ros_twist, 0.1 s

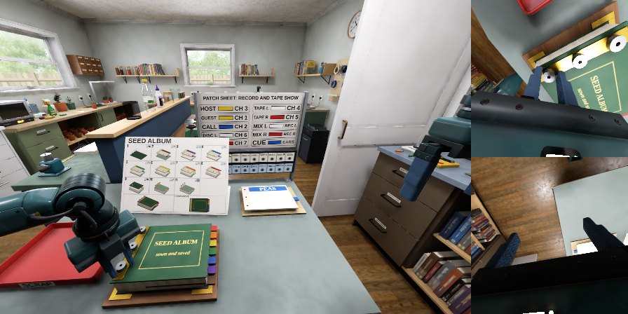R 330 -366 304, 0 0 -100, 0 100 0, 110. L 370 253 83, 2 -1 -100, 76 -65 2, 26. Base. Camera 121 -4 475, 90 -4 -43, -4 -100 0

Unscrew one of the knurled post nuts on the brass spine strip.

right_twist: {linear: {x: 0.000, y: 0.000, z: 0.000}, angular: {x: 0.00, y: 0.00, z: 0.00}}
right_gripper: {position: 0.110}
left_twist: {linear: {x: 0.000, y: 0.000, z: 0.000}, angular: {x: 0.02, y: -0.03, z: -2.23}}
left_gripper: {position: 0.026}
cmd_vel: {linear: {x: 0.000, y: 0.000}, angular: {z: 0.00}}
